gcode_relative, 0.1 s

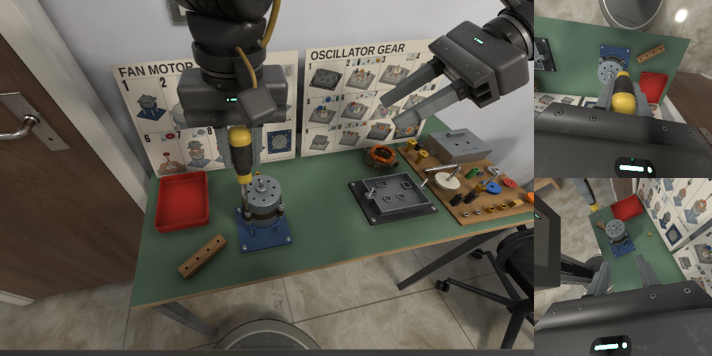R 424 -196 317, 0 71 -71, 100 -1 0, 46. L 358 36 279, 0 1 -100, -10 100 1, 29. Base. Head 0 50. Camera 126 0 509, 64 0 -77, 0 -100 0

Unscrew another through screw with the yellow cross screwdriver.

T2 G91 G1 X-0.2 Y0.3 Z0.0 A0.0 B0.0 C6.3 S0.4
